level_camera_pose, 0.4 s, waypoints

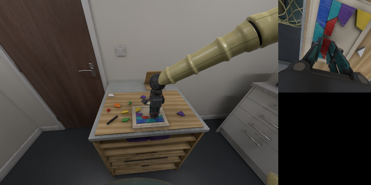R 97 460 413, 1 100 0, -8 0 100, 22. Base. Camera 531, 0 58 82, 100 0 0
R524615353501600500492500600022 B500500500

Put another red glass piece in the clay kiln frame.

R524616353500600500492500600013 B500500501
